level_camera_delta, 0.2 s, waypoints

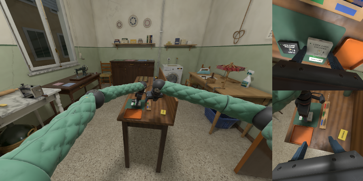R 119 394 692, -14 83 54, 97 0 25, 72. L 7 538 891, -26 96 2, -9 0 -100, 70. Camera 1381, 0 40 92, 100 0 0

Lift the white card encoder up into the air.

R496499501501500500500 L499482492500483500491
